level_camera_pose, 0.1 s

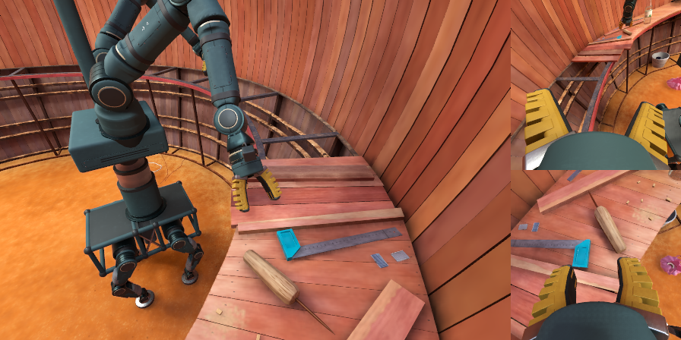R 9 368 404, 33 75 -57, -90 6 -44, 56. L -183 240 1222, 53 32 -78, -82 41 -39, 87. Camera 479, 0 57 82, 100 0 0
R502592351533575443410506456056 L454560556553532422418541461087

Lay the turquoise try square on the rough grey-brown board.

R510596350522578441405503468055
